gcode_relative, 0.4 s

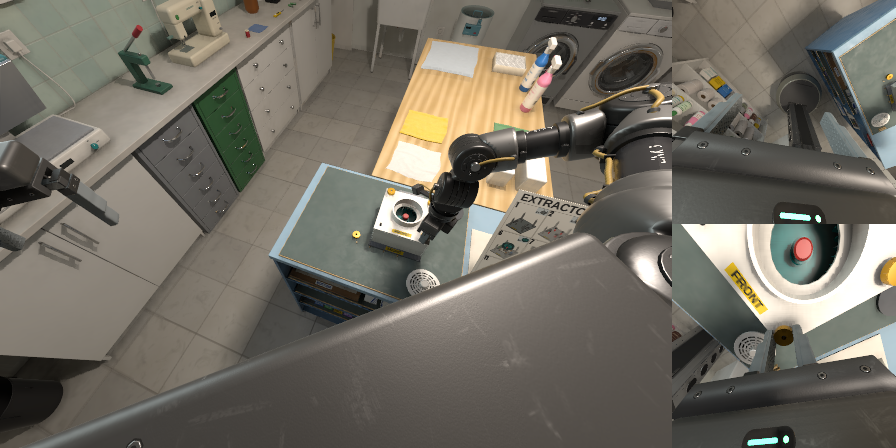R 353 -394 117, 0 0 -100, 50 -87 0, 25. L 410 279 453, 0 0 -100, 0 -100 0, 110. Base. Head -20 58. Camera 115 -24 743, 50 -18 -85, -34 -94 0

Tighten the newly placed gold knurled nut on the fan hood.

T1 G91 G1 X-0.3 Y-0.9 Z-0.1 A0.0 B0.0 C-50.9 S0.0
